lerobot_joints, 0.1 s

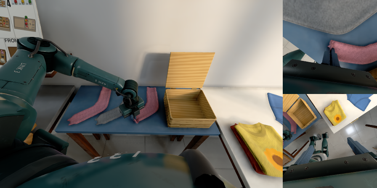R joints -14 137 45 85 -44 110 -151, 371 -309 513, 0 0 -100, 0 -100 0, 110. L joints 90 46 -121 113 -103 61 -53, 387 197 14, 1 -1 -100, 84 -54 1, 4. Torso joints 402. Base. Head 23 46. Camera 103 31 531, 64 27 -72, 39 -92 0
{"right_j1.pos": -14.4, "right_j2.pos": 137.0, "right_j3.pos": 44.7, "right_j4.pos": 84.9, "right_j5.pos": -43.5, "right_j6.pos": 110.5, "right_j7.pos": -151.1, "right_grip.pos": 100, "left_j1.pos": 90.2, "left_j2.pos": 45.7, "left_j3.pos": -121.0, "left_j4.pos": 112.7, "left_j5.pos": -103.1, "left_j6.pos": 61.1, "left_j7.pos": -52.7, "left_grip.pos": 3, "t1.pos": 402.2, "forward.pos": 0.0, "left.pos": 0.0, "turn_left.pos": 0.0, "pan.pos": 22.8, "tilt.pos": 45.9}

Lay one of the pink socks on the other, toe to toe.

{"right_j1.pos": -14.5, "right_j2.pos": 137.1, "right_j3.pos": 44.8, "right_j4.pos": 84.7, "right_j5.pos": -43.5, "right_j6.pos": 110.5, "right_j7.pos": -151.1, "right_grip.pos": 100, "left_j1.pos": 90.4, "left_j2.pos": 45.6, "left_j3.pos": -120.8, "left_j4.pos": 112.5, "left_j5.pos": -102.1, "left_j6.pos": 61.5, "left_j7.pos": -53.7, "left_grip.pos": 0, "t1.pos": 401.9, "forward.pos": -0.1, "left.pos": -0.3, "turn_left.pos": 0.0, "pan.pos": 22.7, "tilt.pos": 45.8}
